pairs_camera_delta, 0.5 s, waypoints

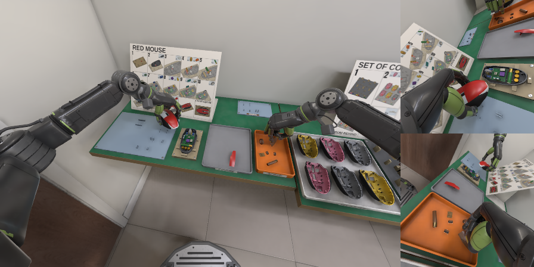R 283 26 623, 0 67 74, -96 -20 18, 0, tips 21 44 80, 17 48 124, 6 44 74, -10 40 66, -22 39 60. L -128 -61 656, 0 66 75, -82 43 -38, 57, tips 15 -10 124, 24 -81 125, 7 -83 125, -10 -43 56, -22 -42 51. Base. Head 0 48. Camera 523, 0 -67 -74

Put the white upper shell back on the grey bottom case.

R: position x=+0 y=+0 z=+0 thumb thumb_x=+1 thumb_y=+0 thumb_z=+0 index index_x=+0 index_y=+0 index_z=+0 middle middle_x=+0 middle_y=+0 middle_z=+0 ring ring_x=+0 ring_y=+0 ring_z=+0 little little_x=+0 little_y=+0 little_z=+0 | L: position x=+57 y=+41 z=-37 rotation rx=-0.3 ry=+22.6 rz=+25.6 grip=-14 thumb thumb_x=+2 thumb_y=-30 thumb_z=-5 index index_x=-1 index_y=+15 index_z=-2 middle middle_x=+0 middle_y=+14 middle_z=-3 ring ring_x=+0 ring_y=+0 ring_z=+0 little little_x=+1 little_y=+1 little_z=+1 | base forward=+0 left=+0 turn_left=+0.0 | head pan=-0.2 tilt=-0.1
